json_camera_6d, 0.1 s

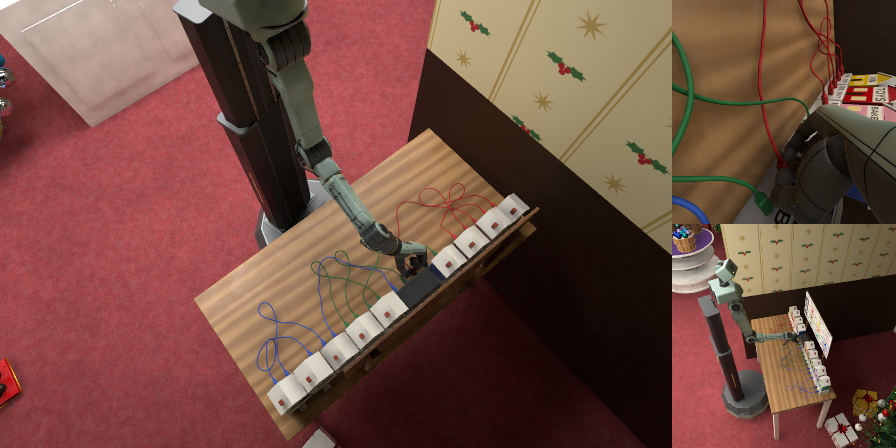R 275 173 1490, 29 86 42, 78 -47 41, 1, tips 22 42 128, 25 68 131, 8 54 76, -13 52 67. Base. Camera 1485, -4 -38 -92
{"arm": {"position": [0.275, 0.173, 1.490], "rotation": [-0.553, -0.207, 0.807, 0.780, -0.470, 0.414], "gripper": 0.001, "thumb": [0.022, 0.042, 0.128], "index": [0.025, 0.068, 0.131], "middle": [0.008, 0.054, 0.076], "ring": [-0.013, 0.052, 0.067]}, "base": [0.000, 0.000, 0.000]}

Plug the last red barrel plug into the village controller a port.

{"arm": {"position": [0.282, 0.182, 1.485], "rotation": [-0.551, -0.205, 0.809, 0.781, -0.468, 0.413], "gripper": 0.000, "thumb": [0.024, 0.059, 0.120], "index": [0.028, 0.051, 0.121], "middle": [0.008, 0.054, 0.076], "ring": [-0.013, 0.052, 0.068]}, "base": [0.000, 0.000, 0.000]}
